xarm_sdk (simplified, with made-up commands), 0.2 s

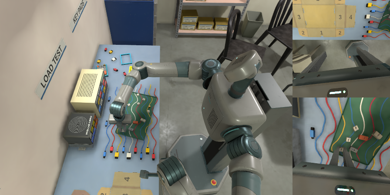R 625 -68 21, 0 0 -100, -99 13 0, 16. L 430 337 273, 0 0 -100, 0 -100 0, 128. Base. Camera 512 476 1119, -5 -58 -81, -100 10 -1
right.set_servo_cartesian([625.0, -68.2, 21.0, 179.9, -0.1, -97.2])
right.set_gripper_position(108)
left.set_servo_cartesian([429.6, 337.3, 272.6, 180.0, 0.1, 0.1])
left.set_gripper_position(850)
base.move(0.0, 0.0, 0.0)

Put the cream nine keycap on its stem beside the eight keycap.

right.set_servo_cartesian([623.8, -71.1, 37.0, 179.9, -0.2, -94.2])
right.set_gripper_position(86)
left.set_servo_cartesian([429.7, 337.1, 272.6, 180.0, 0.1, 0.1])
base.move(-0.1, 0.2, 0.0)
